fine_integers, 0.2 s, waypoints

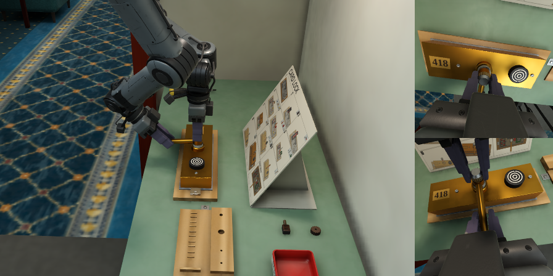R 158 48 84, 71 -1 -71, 0 -100 0, 21. L 249 48 112, 0 1 -100, -4 -100 -1, 26. Base. Camera 288 -1109 849, -1 84 -54, 100 2 2
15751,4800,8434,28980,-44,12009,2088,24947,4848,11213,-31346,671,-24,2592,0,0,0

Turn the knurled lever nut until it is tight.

15793,4768,8446,28990,-47,11990,2086,25057,4684,11219,-30511,7735,6,1811,11,0,0
